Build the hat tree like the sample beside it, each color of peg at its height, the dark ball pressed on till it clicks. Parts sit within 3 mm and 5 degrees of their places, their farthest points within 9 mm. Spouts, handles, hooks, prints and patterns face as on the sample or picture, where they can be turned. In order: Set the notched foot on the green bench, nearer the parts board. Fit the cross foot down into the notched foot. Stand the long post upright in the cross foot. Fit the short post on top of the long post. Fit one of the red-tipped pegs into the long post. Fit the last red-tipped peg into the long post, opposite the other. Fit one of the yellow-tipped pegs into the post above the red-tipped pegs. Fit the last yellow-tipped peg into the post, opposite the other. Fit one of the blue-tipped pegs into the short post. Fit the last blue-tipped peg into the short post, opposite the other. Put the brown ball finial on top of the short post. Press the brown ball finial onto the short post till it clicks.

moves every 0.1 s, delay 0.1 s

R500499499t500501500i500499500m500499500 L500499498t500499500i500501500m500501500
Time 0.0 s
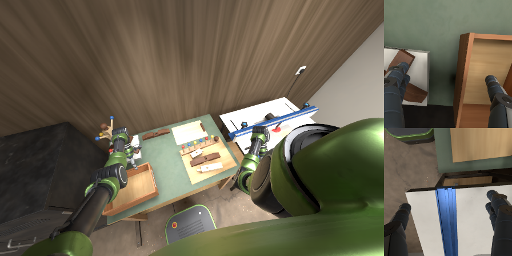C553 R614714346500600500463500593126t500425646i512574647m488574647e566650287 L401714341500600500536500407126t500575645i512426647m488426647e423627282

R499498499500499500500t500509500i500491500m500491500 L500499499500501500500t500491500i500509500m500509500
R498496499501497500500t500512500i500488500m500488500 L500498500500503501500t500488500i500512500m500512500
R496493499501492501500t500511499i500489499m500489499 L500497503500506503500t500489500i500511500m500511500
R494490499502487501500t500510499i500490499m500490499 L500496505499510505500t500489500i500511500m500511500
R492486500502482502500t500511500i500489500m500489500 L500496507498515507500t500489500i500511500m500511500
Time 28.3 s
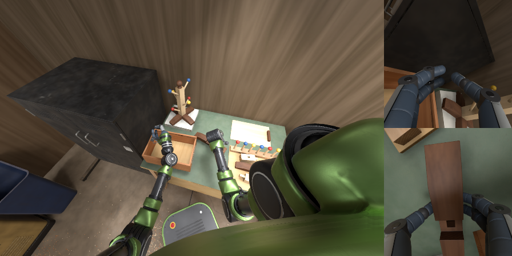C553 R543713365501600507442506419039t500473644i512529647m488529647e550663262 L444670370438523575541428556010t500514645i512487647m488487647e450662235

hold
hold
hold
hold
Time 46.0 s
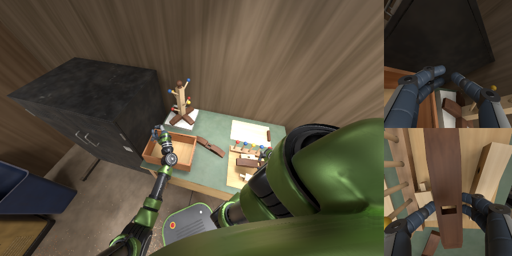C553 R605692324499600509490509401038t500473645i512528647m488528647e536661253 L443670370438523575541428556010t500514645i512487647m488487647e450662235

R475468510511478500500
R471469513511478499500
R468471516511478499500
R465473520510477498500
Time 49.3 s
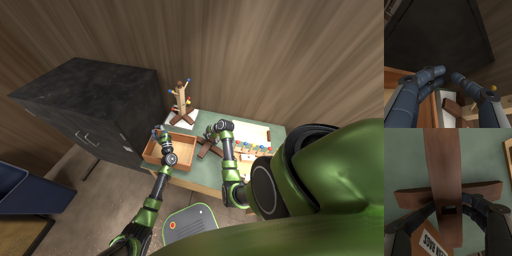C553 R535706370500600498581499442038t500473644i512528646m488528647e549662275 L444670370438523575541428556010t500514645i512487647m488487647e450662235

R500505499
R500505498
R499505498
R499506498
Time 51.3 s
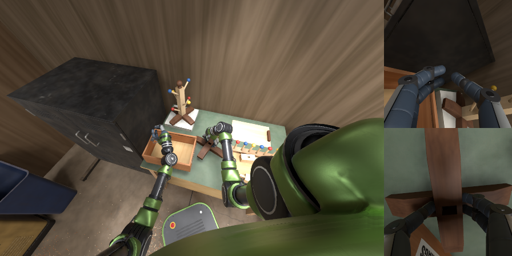C553 R534708372501600498580498440042t500471644i512531646m488530647e547657277 L442666373439523575542428556010t500514645i512487647m488487647e447657238

Rt500497500m500503500
Ri500502500
Rt500498500i500502500m500502500
Ri500502500
Ri500502500
R500497498t500499500m500502500
R500492498
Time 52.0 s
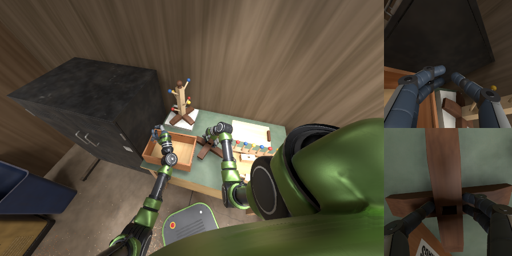C553 R535712371500600498581498441048t500468644i512533646m488532646e549662275 L444670370438523575541428556010t500514645i512487647m488487647e450662235

R499487499
R498485500t500498501
R493487501
R487492503500499499500t500498501
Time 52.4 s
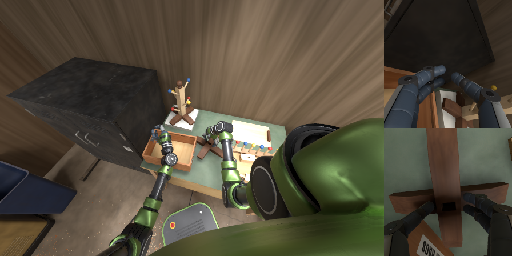C553 R535708370500600498581498441050t500467644i512534646m488534646e549662275 L443670370438523575541428556010t500514645i512487647m488487647e450662235

R482496505i500500501
R480498505501499499500
R483500504
R489502502
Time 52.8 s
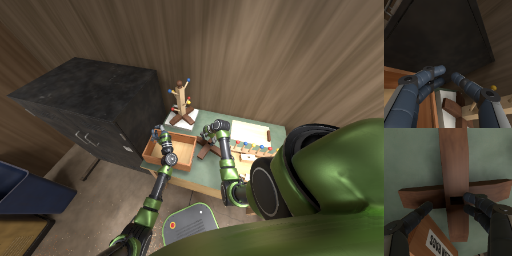C553 R529707372501600498581498442052t500465645i512534647m488534646e548661277 L443671370438523575541428556010t500514645i512487647m488487647e450662235

R495505500
R498507499
R500509499
R500511499m500499501
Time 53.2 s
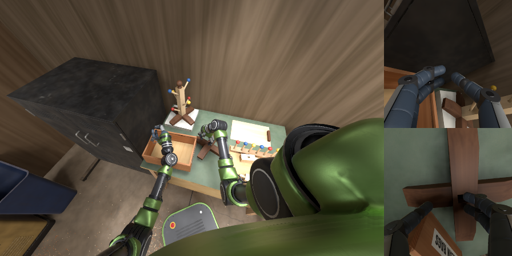C553 R527709373502600499581498442052t500465645i512534647m488535646e548661278 L444670370438523575541428556010t500514645i512487647m488487647e450662235

R500512499
R500513499
R500512499
R500513499i500499500
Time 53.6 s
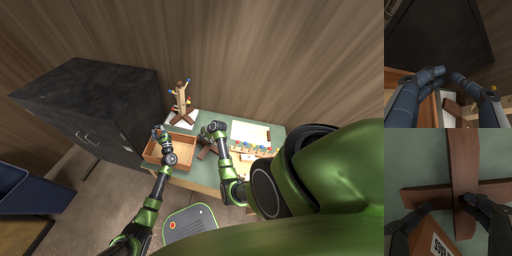C553 R526707375502600498581497441053t500465645i512535647m488535646e546657279 L442666373439523576542428556010t500514645i512487647m488487647e447657238

R501511499m500498501
Rt500499501
Ri500498500
Rt500498501m500497500
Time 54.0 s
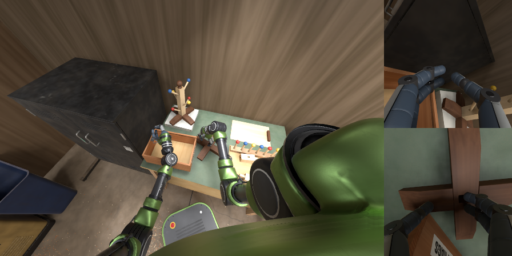C553 R526708375501600499581498441052t500466645i512535646m488535647e546657280 L442666373439523576542428556010t500514645i512487647m488487647e447657238

Rt500498501
hold
R501509498t500493502i500503500m500502501
R501506498t500487501i500510500m500508500
R501501498t500485501i500511500m500510501
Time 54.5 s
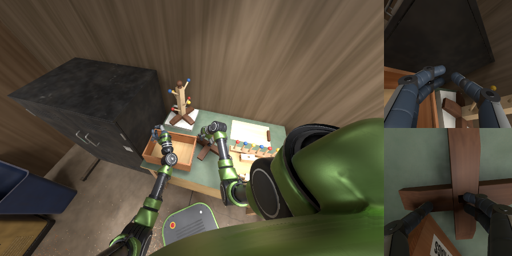C553 R526708375501600499581499441054t500465645i512537646m488535647e546657280 L442666373439523576542428556010t500514645i512487647m488487647e447657239

R505494495499503500500t500483501i500510500m500511501
R510485492498506501500t500486500i500504500m500508500
R520478484497511503500t500495500i500499500m500502499
R531476476496515504500t500504500m500499499
